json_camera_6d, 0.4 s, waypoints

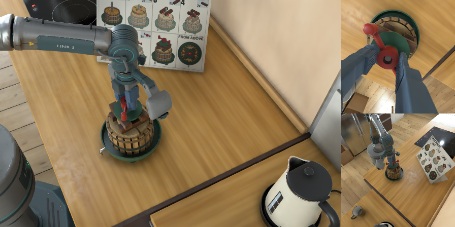R -117 -26 1184, -1 58 82, 69 59 -42, 37. Base. Camera 1166, 1 -58 -81
{"arm": {"position": [-0.117, -0.026, 1.184], "rotation": [0.722, -0.562, 0.404, 0.691, 0.591, -0.415], "gripper": 0.037}, "base": [0.000, 0.000, 0.000]}

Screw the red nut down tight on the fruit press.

{"arm": {"position": [-0.120, -0.026, 1.184], "rotation": [0.760, -0.523, 0.385, 0.649, 0.626, -0.432], "gripper": 0.027}, "base": [0.000, -0.001, 0.000]}
